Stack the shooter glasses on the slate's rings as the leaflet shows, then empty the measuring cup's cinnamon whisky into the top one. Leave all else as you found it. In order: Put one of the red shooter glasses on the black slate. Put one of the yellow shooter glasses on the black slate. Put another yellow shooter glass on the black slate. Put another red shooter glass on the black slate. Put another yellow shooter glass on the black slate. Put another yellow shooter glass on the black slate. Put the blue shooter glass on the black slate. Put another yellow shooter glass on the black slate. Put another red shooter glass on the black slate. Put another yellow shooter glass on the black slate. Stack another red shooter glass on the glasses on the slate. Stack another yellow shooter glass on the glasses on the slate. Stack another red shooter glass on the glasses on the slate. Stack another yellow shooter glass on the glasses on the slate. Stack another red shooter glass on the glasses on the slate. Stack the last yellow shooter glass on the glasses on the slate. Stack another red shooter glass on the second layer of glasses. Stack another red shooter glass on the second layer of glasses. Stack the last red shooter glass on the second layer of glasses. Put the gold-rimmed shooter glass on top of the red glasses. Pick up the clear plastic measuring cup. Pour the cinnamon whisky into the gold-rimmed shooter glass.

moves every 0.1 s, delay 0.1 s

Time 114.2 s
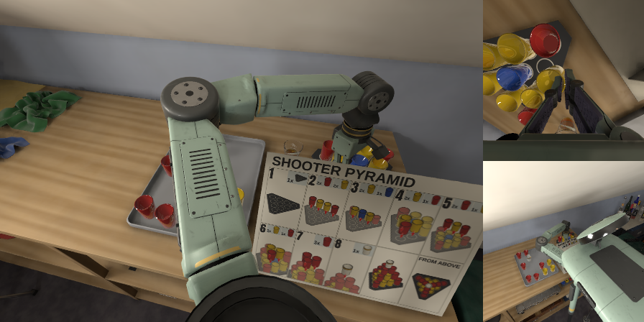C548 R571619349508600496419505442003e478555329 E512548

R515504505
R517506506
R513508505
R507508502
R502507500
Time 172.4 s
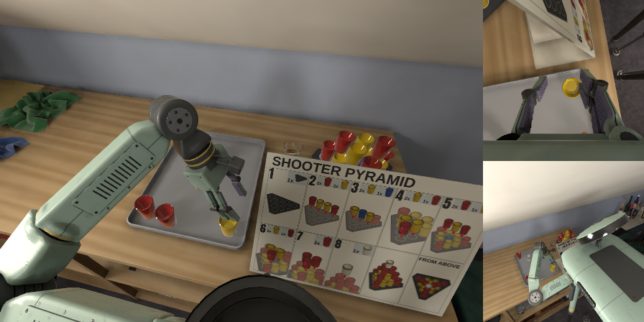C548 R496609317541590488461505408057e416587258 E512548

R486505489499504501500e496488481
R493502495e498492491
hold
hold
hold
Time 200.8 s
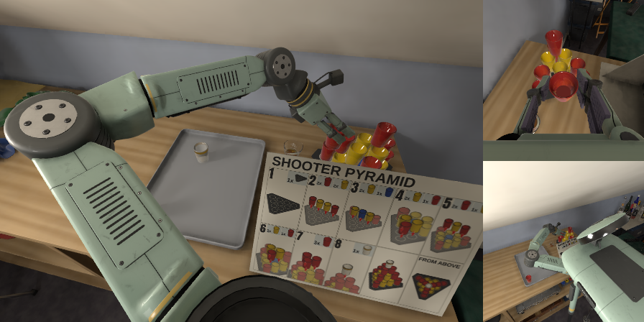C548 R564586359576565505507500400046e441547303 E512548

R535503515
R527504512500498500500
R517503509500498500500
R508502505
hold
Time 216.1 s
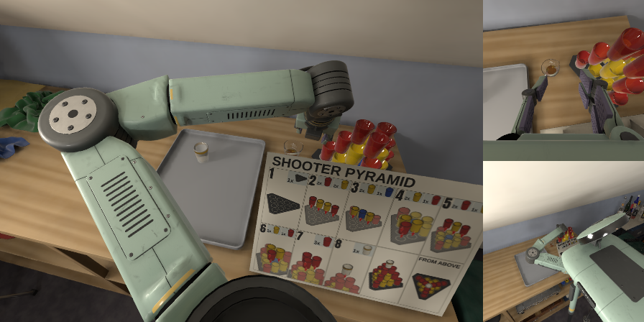C548 R545593362521581555594499465056e444550308 E512548

R448511510506496499500
R448511510505497499500
R450511510505497499500
R448512511505496499500
R449511512504497499500
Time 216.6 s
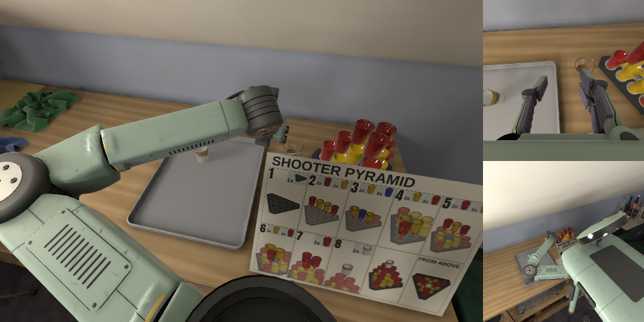C548 R520599366520575563595500470056e425561287 E512548

R448511512504497499500
R448511512504497499500
R449512512504497499500
R450512512504498499500
R450513512503498499500
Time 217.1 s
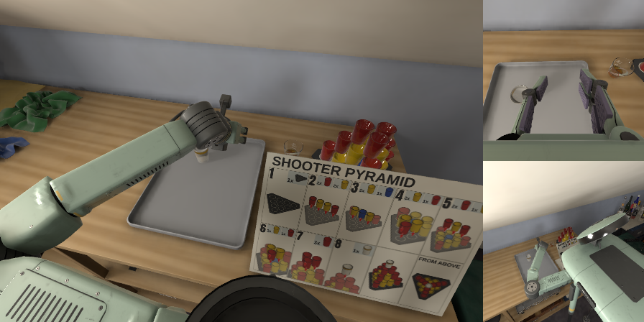C548 R493605373518569570597500475056e416572266 E512548

R456512511503499500500e496511476
R462511509502499500500e498506483
R470509507502499500500e499505488
R477507506
R488504503501499500500
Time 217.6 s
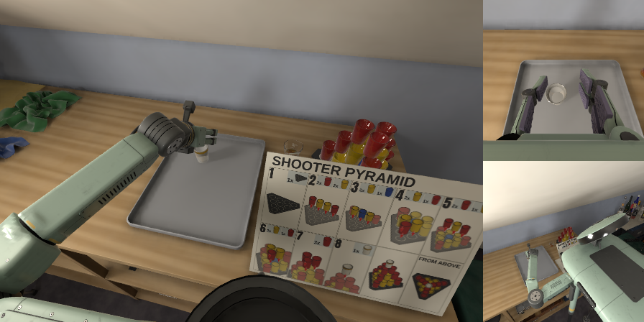C548 R468611379517565574597500478056e414578254 E512548

hold
hold
hold
R501507500500500500504
R502516500
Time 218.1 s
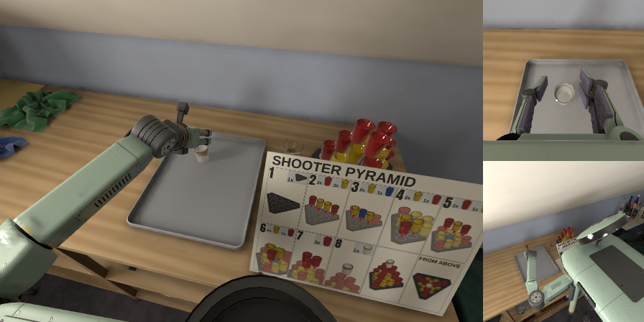C548 R465612379516564575598500479056e414578253 E512548

R502523500
R501524500
R500520500
R500516500
R500509500
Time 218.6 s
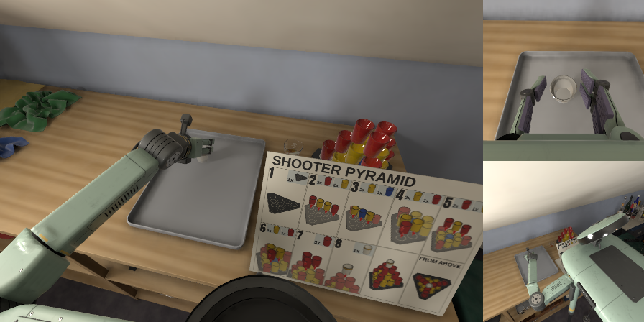C548 R466621379517564575598500478060e415585253 E512548

hold
hold
hold
R500500500500500500479
hold
hold
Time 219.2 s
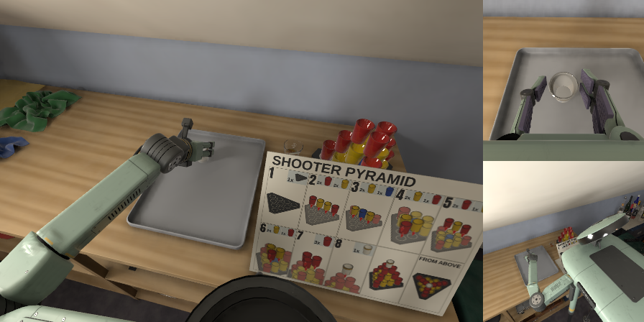C548 R466625379516564575598500478060e415587253 E512548

hold
hold
hold
R500500500500500500491
hold
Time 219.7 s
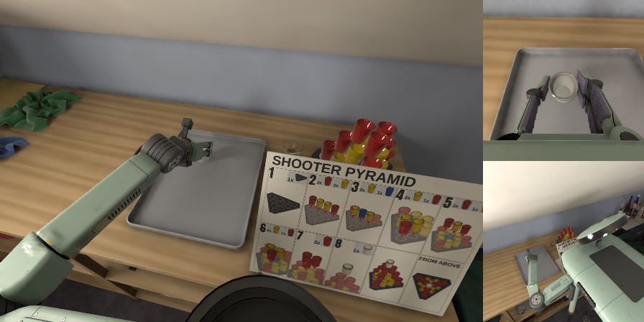C548 R466625379517564575598500478047e415587253 E512548

R500495500
R500486500
R501475500
R503466499
R512464497500503500500
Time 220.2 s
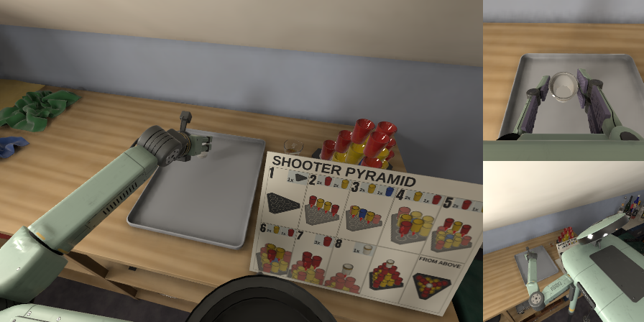C548 R466619379516564575598500479046e414584253 E512548

R527465495500508500500e500475509
R540471493500510500500e501479513
R547476492500509500500e501484516
R551480490500508499500e503488519
R550481490500507500500e505486523
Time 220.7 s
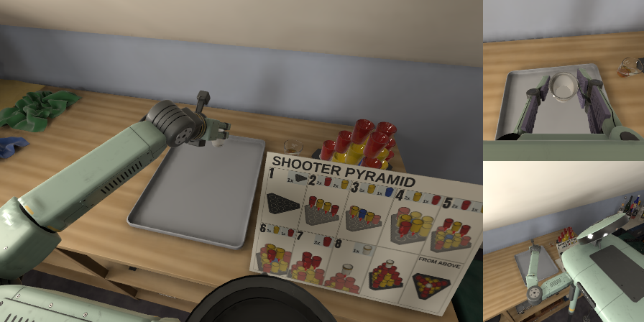C548 R484602376526565572594500466046e414573258 E512548

R550482490500506500500e505487524
R551482491500505500500e507485528
R550482491500505499500
R551481490500505500500
R551482490500504500500
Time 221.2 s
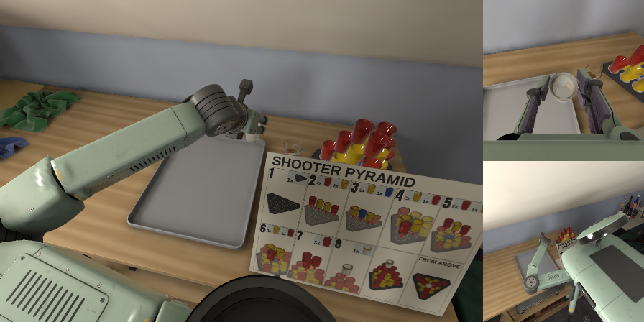C548 R510592371533565569590500457046e418565273 E512548

R551482490501504500500
R550483490500504499500
R550482490500503499500
R550483490500503500500e528477535
R551482490501503500500e532475534
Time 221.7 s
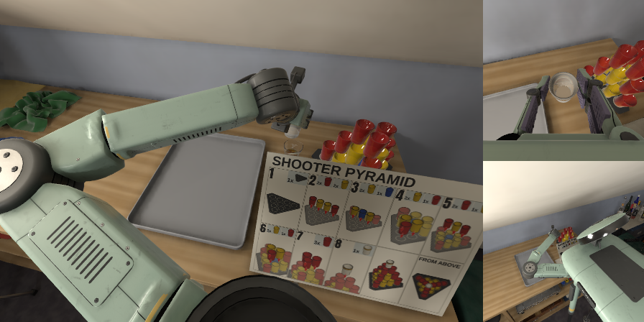C548 R538583366538564567587500451046e429556292 E512548

R551483491500503500500e535477533
R551485491500503500500e538479532
R552486492500503500500
R551488493501503499500
R549490494500503499500
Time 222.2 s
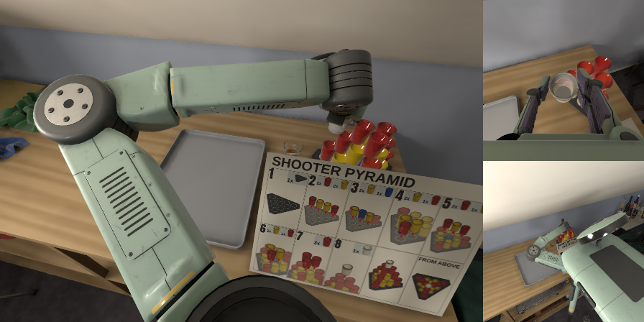C548 R565575361541565565585500447046e448544309 E512548

R544493496e540500525
R537496498500502500500e535510524
R528499500
R518500500
R508500500
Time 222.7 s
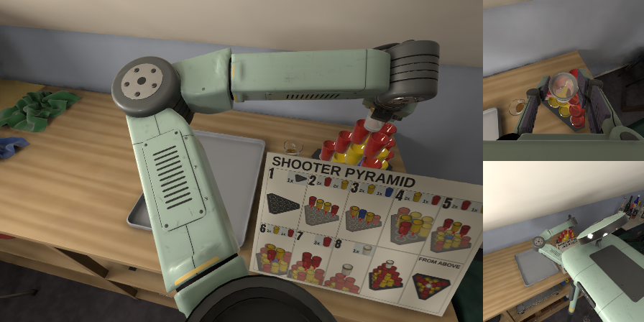C548 R584573360543565563583500444046e468543321 E512548

R502499500
hold
hold
R506502504
R512505508
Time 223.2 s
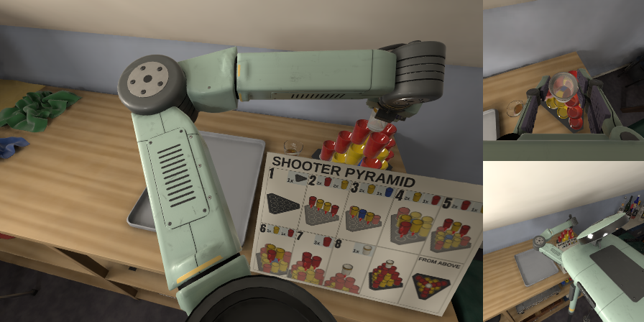C548 R586573360543564563583500444046e470543322 E512548

R515509511
R513510509
R508509505
R503508502
R500506500
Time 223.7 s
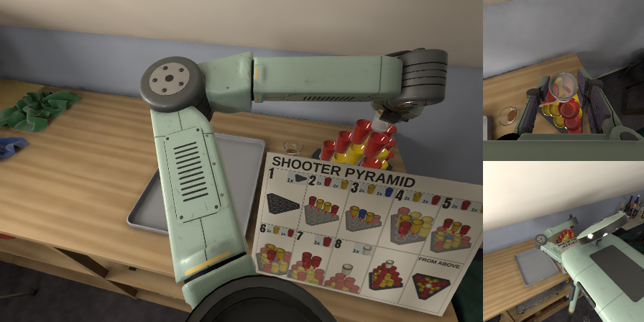C548 R592577364543564563583500444046e475545325 E512548

R500504500
hold
R500501500
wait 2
R500501500500500500537
hold
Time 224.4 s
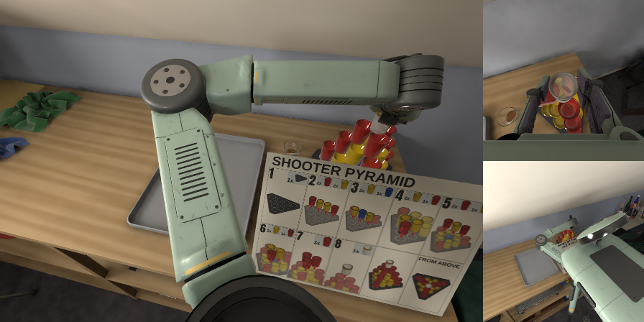C548 R592579364543564563583500444047e475546325 E512548

hold
hold
hold
hold
hold
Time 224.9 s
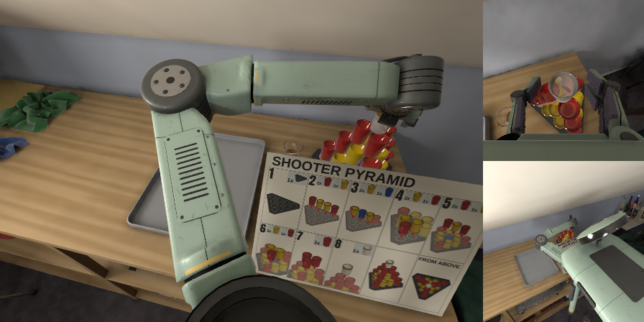C548 R592579364543564563583500444079e475546325 E512548

hold
R499496498
R496488495
R494480491500501500500
R493475488500503500500
R493477486500508500500
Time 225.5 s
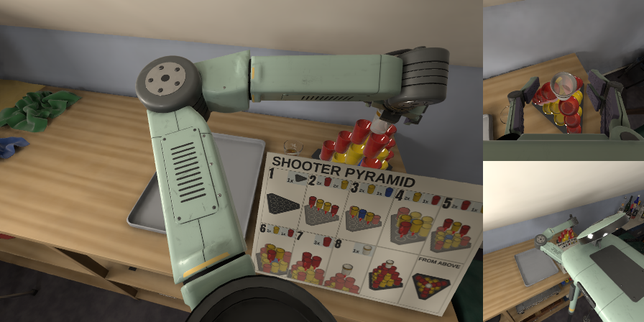C548 R590574362543564563583500444084e474544324 E512548

R494484485499513499500
R495491485499517499500
R496494484499519499500
R496496484499519499500
R495497485498519499500
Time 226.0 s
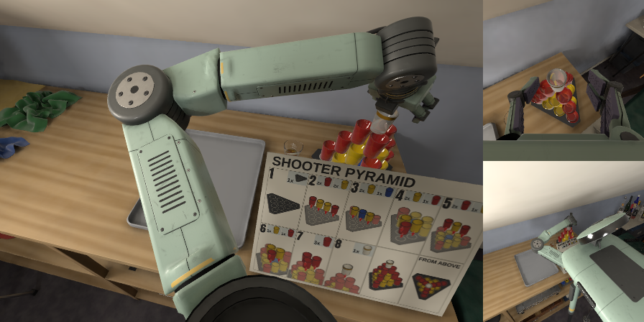C548 R588567355556564553569499428084e464547321 E512548

R493499486498520499500
R493499487499520500500
R493500489499519500500
R492502490498519500500
R491503491498519500500
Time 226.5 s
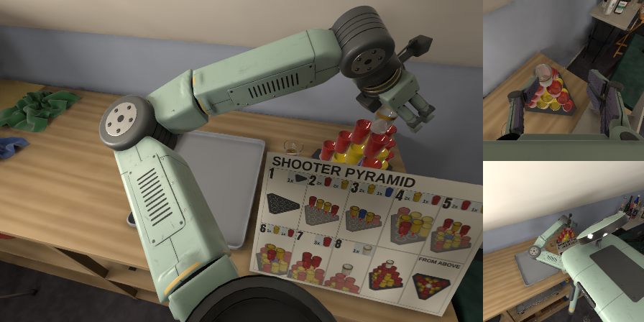C548 R584565347572565526537496407084e457559320 E512548

R490504492498519500500
R489506494498519500500
R487507495498519500500
R486509498499519500500
R484511500499519501500
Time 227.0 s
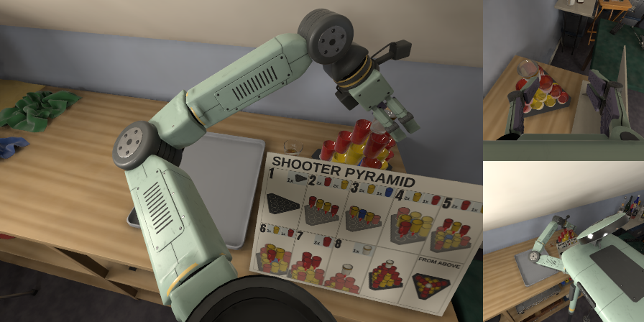C548 R579568343576565501507493400084e456573321 E512548

R480515504498519501500
R474520509497519500500
R470525516497517500500
R467530522497514500500
R467532527497510500500
